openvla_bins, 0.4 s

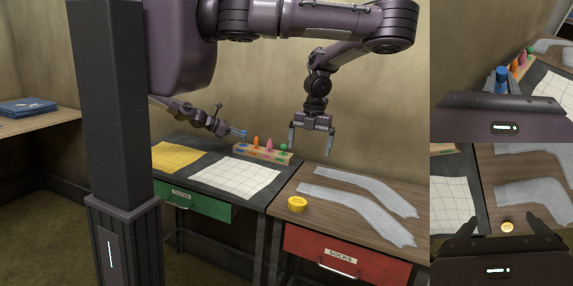R 310 18 997, -2 93 35, 85 20 -49, 110. L 121 -37 1344, 93 32 19, 7 36 -93, 23. Base. Camera 1327, 1 -93 -36

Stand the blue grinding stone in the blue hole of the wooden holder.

128 128 128 128 128 128 255 130 129 129 129 129 127 0 128 128 128
